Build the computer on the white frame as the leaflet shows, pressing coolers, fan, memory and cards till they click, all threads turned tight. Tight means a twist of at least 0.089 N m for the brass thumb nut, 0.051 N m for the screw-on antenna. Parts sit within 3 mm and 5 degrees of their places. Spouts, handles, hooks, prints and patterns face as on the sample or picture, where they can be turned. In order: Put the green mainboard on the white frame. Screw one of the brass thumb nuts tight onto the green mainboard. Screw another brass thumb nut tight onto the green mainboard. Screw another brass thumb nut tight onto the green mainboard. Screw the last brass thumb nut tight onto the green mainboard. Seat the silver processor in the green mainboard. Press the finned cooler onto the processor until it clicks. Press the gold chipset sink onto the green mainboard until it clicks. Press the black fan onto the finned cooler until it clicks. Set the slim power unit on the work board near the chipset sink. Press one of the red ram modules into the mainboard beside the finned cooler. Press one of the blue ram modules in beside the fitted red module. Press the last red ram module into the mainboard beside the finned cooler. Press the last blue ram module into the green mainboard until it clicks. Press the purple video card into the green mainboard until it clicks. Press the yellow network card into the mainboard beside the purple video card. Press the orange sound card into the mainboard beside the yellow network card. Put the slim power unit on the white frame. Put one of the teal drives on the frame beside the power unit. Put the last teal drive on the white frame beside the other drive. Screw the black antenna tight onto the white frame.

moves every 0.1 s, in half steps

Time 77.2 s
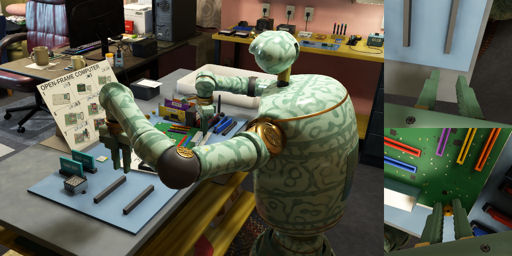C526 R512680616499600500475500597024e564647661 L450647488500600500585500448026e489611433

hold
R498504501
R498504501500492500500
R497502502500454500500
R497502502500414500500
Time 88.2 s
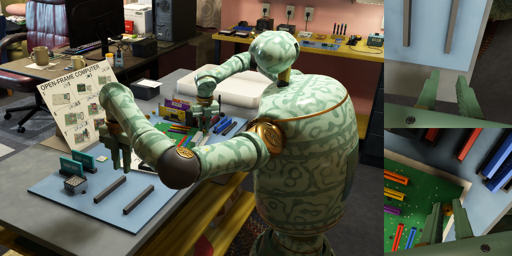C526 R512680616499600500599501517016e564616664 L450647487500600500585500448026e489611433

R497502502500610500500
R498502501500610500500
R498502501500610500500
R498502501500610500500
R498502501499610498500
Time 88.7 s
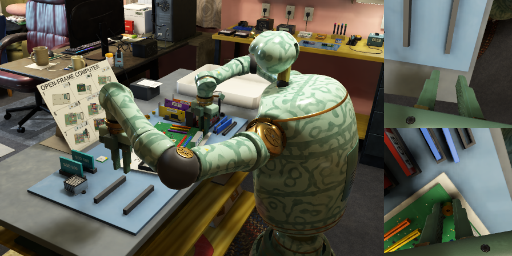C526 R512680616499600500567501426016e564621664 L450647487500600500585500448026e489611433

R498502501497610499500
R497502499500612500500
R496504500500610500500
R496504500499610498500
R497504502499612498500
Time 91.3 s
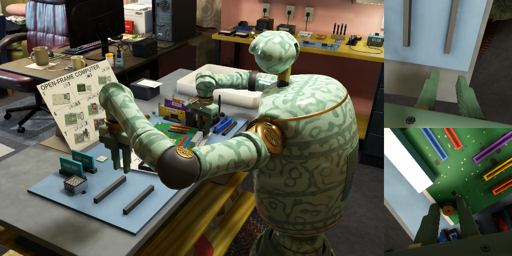C526 R513680616499600499425500566026e564641663 L450647487500600500585500448026e489612433

hold
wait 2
R497494502
R497482502
R496466500
R497458499
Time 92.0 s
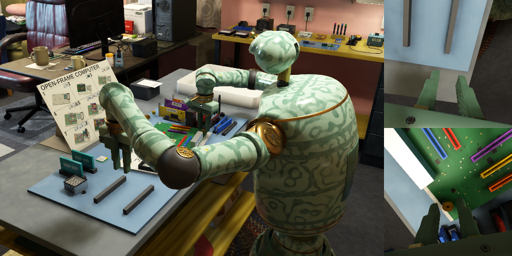C526 R512676616499600499425500566026e564639663 L450647488500600500585500448026e489611433

R498464501
R498476501
R497490502
hold
hold
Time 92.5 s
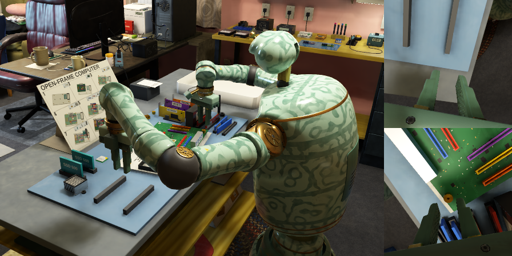C526 R513670616499600499424500566026e563635663 L450647487500600500585500448026e489611433

hold
B501501500
B504503500
B509507500
B513511500
B517514500
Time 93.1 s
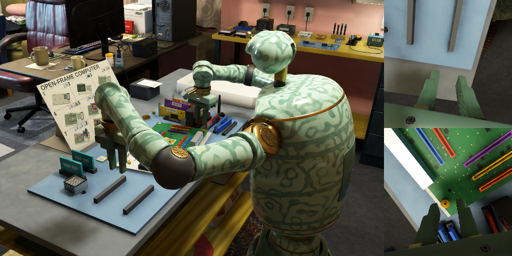C526 R508670615499600499425500566026e559635663 L446647487500600500585500448026e484611432

B520516500
B523518500
B524520500
B525520500
B524520499
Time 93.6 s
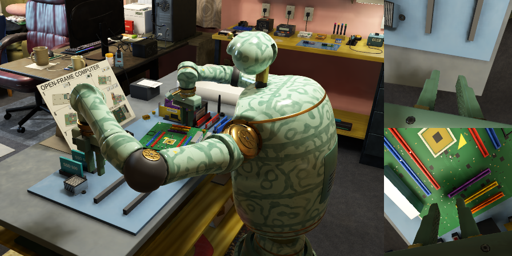C526 R493670612499600499425500566026e544635660 L431647484500600500585500448026e469612429

B523519499
R498502501 B521517500
B519515500
B515512500
B511508500
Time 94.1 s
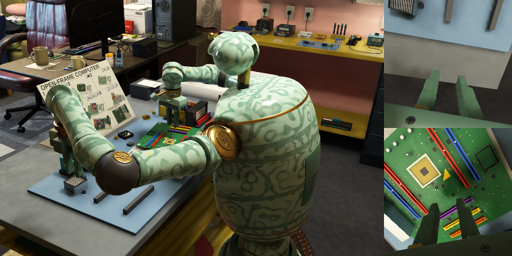C526 R480670609499600499425500566026e531635657 L417648481500600500585500447026e456611427

B506504500
hold
hold
hold
hold
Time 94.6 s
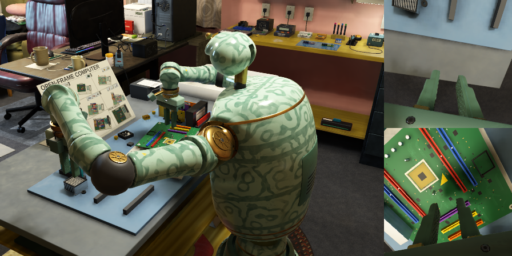C526 R478670609499600499425500566026e529635657 L416647481500600500585500447026e454611427

hold
hold
R498496501
R497488502500498500504
R492482502500490500500
R482482501500478500500
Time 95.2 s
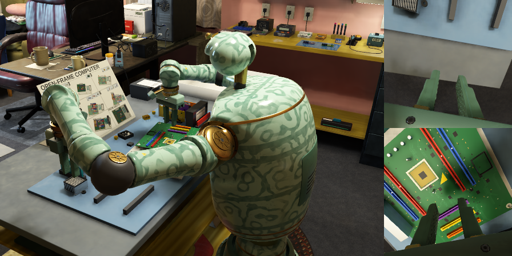C526 R478667610499600499423499563030e528633657 L416647481500600500585500447026e454611427

R470488501499458498500 L497504502
R457492501499436498500
R447498500500420500500
R443502500500412500500
R441506501498408501500
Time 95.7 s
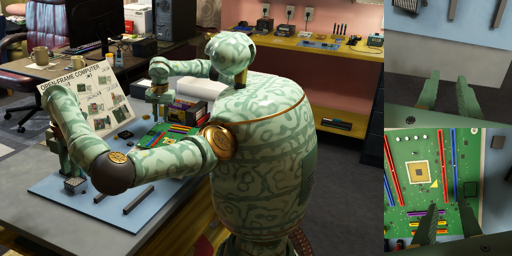C526 R467665609500600500400500509030e521626653 L416648481500600500585500447026e454612427

R441510501498406501500
R441512501498408501500
R440512499500408500500
R438512500501406502500
R438514500499406503500
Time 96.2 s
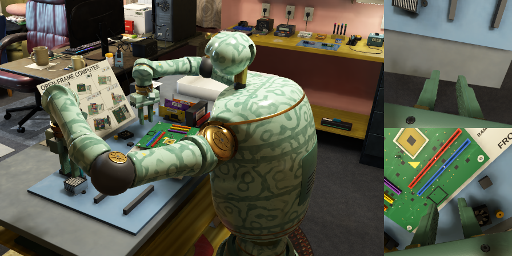C526 R452667609501600500427501431030e512620645 L416648481500600500585500447026e454612427

R439516502498406501500
R439518502500406500500
R438520500500408500500
R438522500498408501500
R436522501498406501500
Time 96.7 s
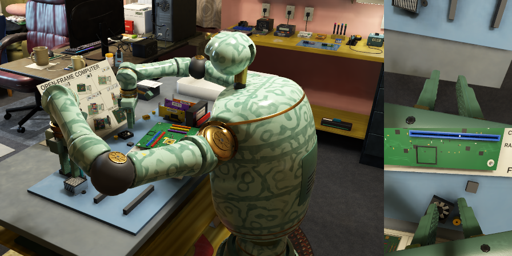C526 R437671609501600500504500400030e502618634 L416648481500600500585500447026e454612427

R436526501498408501500
R440528499498414501500
R445530501501426502500
R457532501501446502500
R469534502500466500500
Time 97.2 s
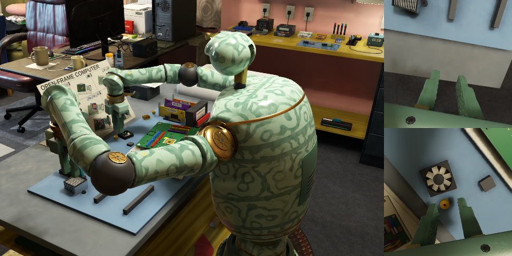C526 R425677609500600500568500426030e493622619 L416648481500600500585500447026e454612427

R480524502500484500500
hold
hold
hold
R486512503
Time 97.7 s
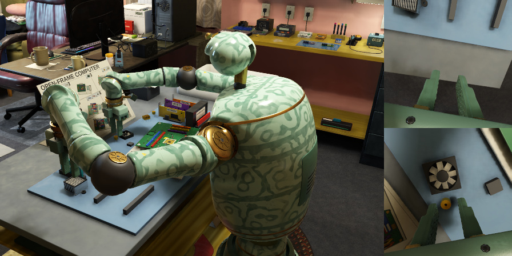C526 R423680609500600500573501431030e492624617 L416647481500600500585500447026e454612427

R481520504
R481528504
R486530503
R489524504
R490516503
